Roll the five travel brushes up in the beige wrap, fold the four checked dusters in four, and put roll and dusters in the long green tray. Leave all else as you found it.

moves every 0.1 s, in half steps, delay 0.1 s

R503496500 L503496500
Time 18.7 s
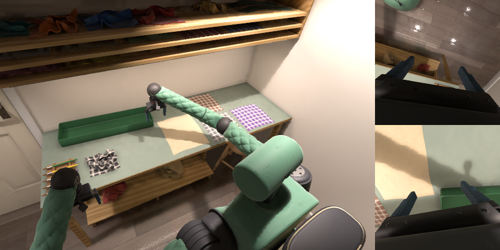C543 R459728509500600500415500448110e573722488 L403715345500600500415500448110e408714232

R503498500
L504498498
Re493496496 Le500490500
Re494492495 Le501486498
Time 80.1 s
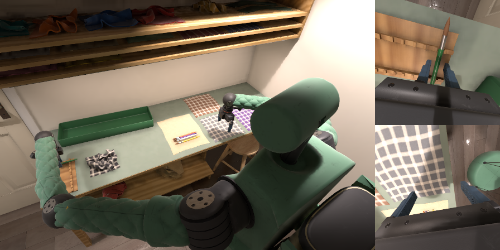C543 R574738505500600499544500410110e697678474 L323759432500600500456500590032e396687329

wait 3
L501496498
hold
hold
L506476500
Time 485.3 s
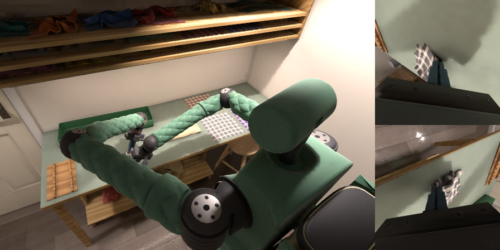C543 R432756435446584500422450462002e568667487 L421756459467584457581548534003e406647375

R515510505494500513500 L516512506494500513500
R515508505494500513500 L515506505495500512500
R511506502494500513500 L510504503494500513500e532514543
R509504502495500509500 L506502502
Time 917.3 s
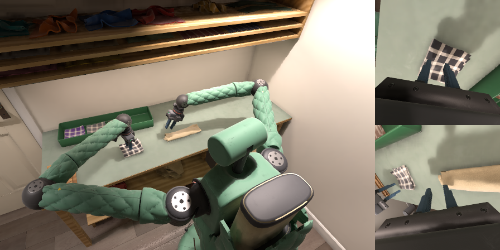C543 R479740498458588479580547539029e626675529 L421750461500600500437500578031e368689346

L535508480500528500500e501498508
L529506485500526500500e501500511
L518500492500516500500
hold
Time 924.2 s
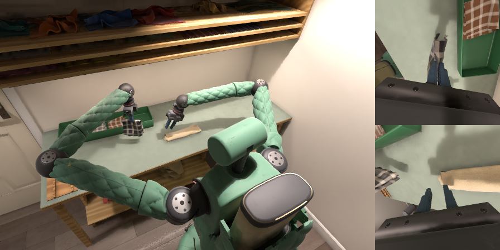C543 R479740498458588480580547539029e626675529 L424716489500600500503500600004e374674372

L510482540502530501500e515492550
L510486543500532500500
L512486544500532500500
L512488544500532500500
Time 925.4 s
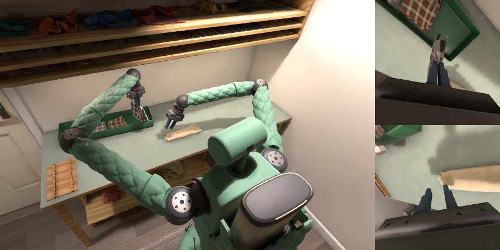C543 R479740498458588480580547539029e626675529 L429710519501600500568499573004e384672400

L498500554502532501500e530506560
L498502554502530501500e531502556
L500502552502532501500
L503504542502532501500
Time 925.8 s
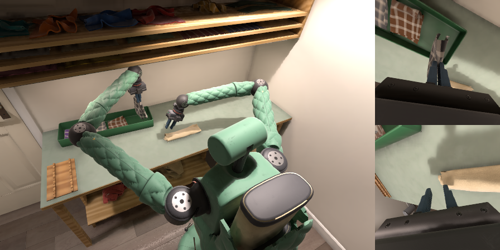C543 R479740498458588479580547539029e626675529 L428711532500600500584500554004e390672410

L504504532500530500500
L506508518501520498500
L511514509501510498500
L513524503501504498500
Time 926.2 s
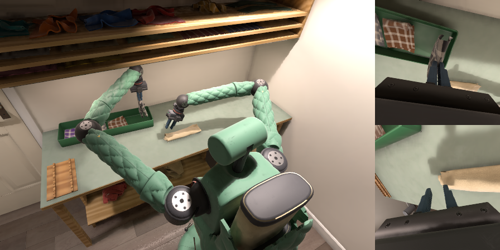C543 R479740498458588479580547539029e626675529 L429713538501600500592499538004e393674417

L511534502503502497500
L508534499
L507526501503500497500e504518511
L506514500
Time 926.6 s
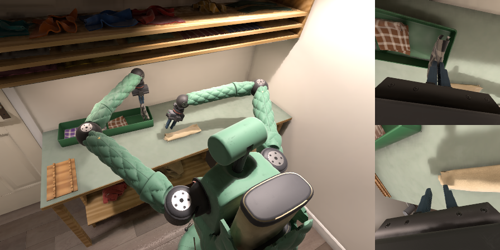C543 R479740498458588479580547539029e626675529 L431721539503600501593497536004e393678417

L504502498
hold
hold
hold
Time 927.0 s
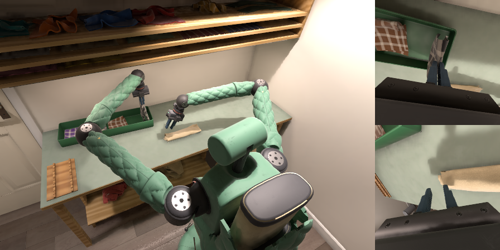C543 R480740498458588479580547539029e626675529 L432722539503600502593496537004e393678417

hold
L500498497
hold
hold
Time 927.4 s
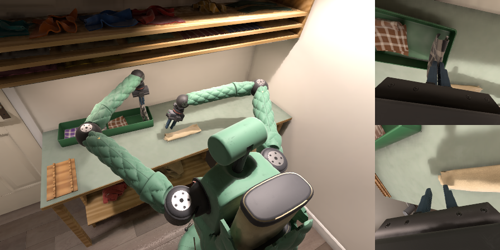C543 R479740498458588479580547539029e626675529 L431722539503600502593496537004e392678417

hold
hold
hold
hold
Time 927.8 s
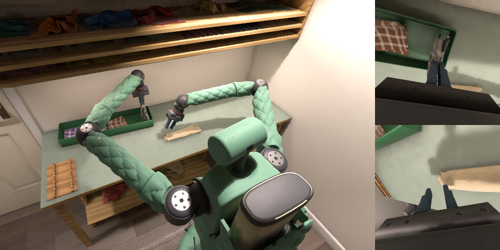C543 R479740498458588479580547539029e626675529 L431722539504600502593496537004e392679417

hold
hold
L509506502
L516516503
L517522504
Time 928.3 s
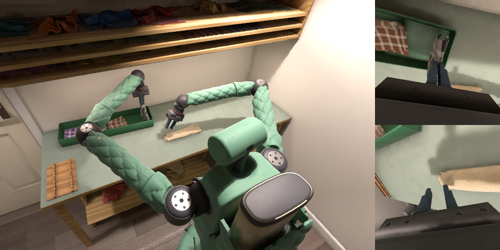C543 R479740498458588480580547539029e626675529 L432723539504600502593496537004e393679417

L515522505
L511522502500500497500
L506522500502500494500
L500522497502500494500
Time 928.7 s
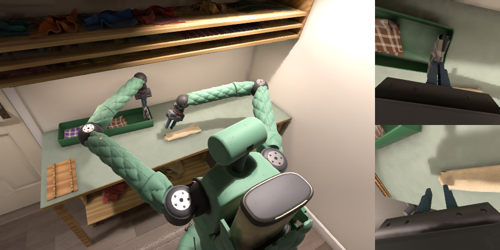C543 R480740498458588479580547539029e626675529 L435729540504600502593495537004e393682419

L494516495502500494500
L482512490504500493500
L470512485504500493500e487520484
L465512483504500493500
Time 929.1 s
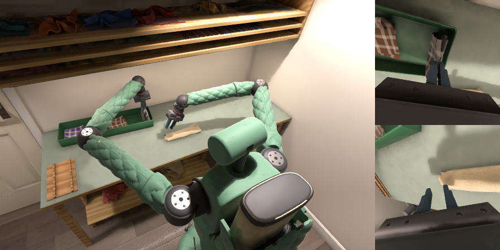C543 R479740498458588479579547539029e626675529 L433733540509600504593490536004e391686416

L466512484504500493500
L466516484504500493500
L468518485504500493500
L469522487502500494500
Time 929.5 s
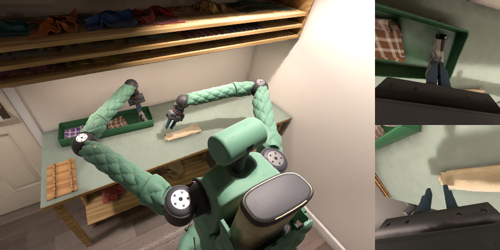C543 R479740498458588480580547539029e626675529 L425737536515599507592484536004e386690410

L472522487502500494500
L475522486501500496500e495522493
L475526486e497518495
L479526490e500516500
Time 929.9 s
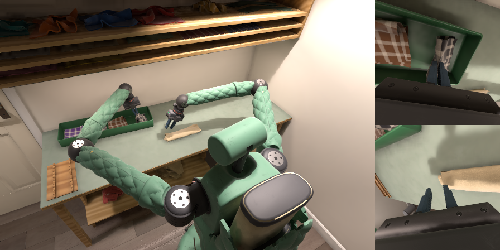C543 R479740498458588479580547539029e626675529 L418743534519598508591479536004e383694405

L479526490
L481526492
L484526491
L487524491
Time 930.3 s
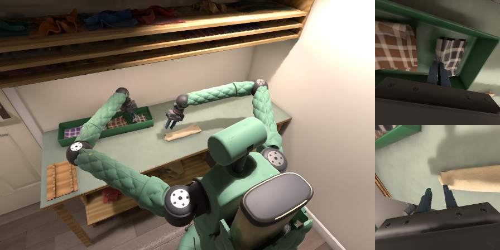C543 R479740498458588479580547539029e626675529 L413749532519598508591479536004e382697402

L488522492
L491522495
L491520495
L494518495
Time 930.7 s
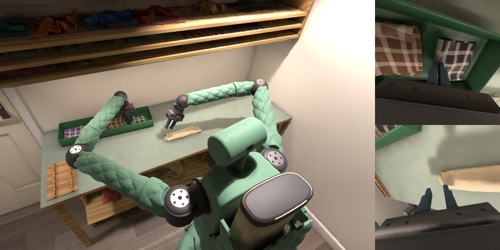C543 R479740498458588480580547539029e626675529 L410755530520598508591479536004e381700400

L495514496
L497506497
hold
hold
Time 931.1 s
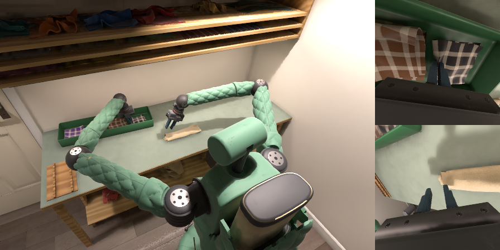C543 R479740498458588480580547539029e626675529 L408759530519598508591479536005e380702400

hold
L504498498500500500515
L504496498500500500508
L501496498499500502500
hold
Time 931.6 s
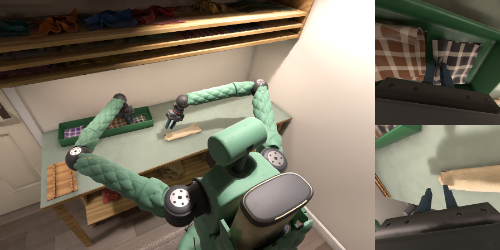C543 R479740498458588479580547539029e626675529 L408759530520598508591479536015e380702399

L503492500500500503504
L503490500500500503508
L501488498499496504500
Re495510503 L498484496496494507509e508488518
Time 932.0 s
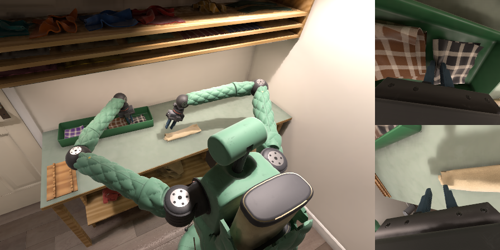C543 R479740498458588480580547539029e626675529 L408758530518598507591481536021e381701400

L495476496495494509500e510480519
L495466496497490510505
L500458497497484510500
L504452498495480509506
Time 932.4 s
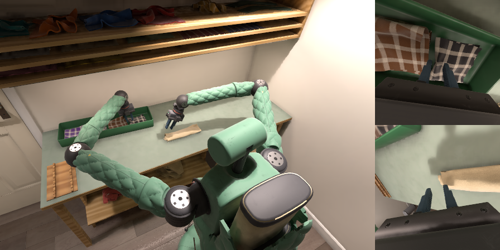C543 R479740498458588479580547539029e626676529 L407753529511599506589488543028e381696400

L513448498492474509500
L520444498492470509506
L521444500495470509500e516470527
L517454499495474509500e516474527
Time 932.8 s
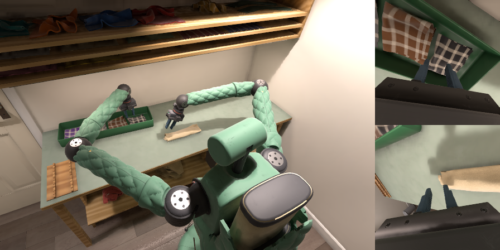C543 R479740498458588479580547539029e626675529 L410742529503600502579496561040e383690403

L511472499496484505500e513488522
hold
hold
L501496498
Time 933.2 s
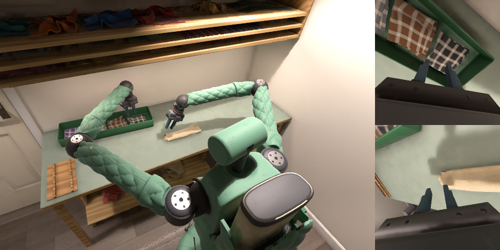C543 R479740498458588479580547539029e626675529 L411737529500600500573500569040e384685405

hold
hold
hold
L503494500
hold
